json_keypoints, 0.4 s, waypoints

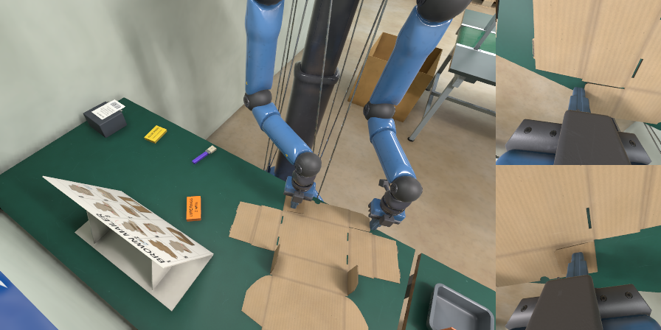R 345 -41 20, 0 0 -100, -15 -99 0, 0. L 387 240 13, 0 0 -100, -15 -99 -1, 0. Base. Camera 859 -193 841, -63 -3 -78, -11 99 5
{"right": {"points": [344.8, -40.5, 139.7, 346.5, -30.7, 19.7, 343.5, -50.5, 19.7]}, "left": {"points": [386.9, 239.1, 133.2, 385.7, 229.8, 13.2, 388.7, 249.5, 13.3]}, "base": [0.0, 0.0, 0.000]}

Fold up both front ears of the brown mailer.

{"right": {"points": [345.1, -40.0, 133.0, 346.4, -29.8, 13.0, 343.4, -49.9, 13.0]}, "left": {"points": [386.1, 231.4, 150.9, 384.3, 221.2, 30.9, 387.3, 241.2, 30.9]}, "base": [0.0, 0.1, 0.000]}
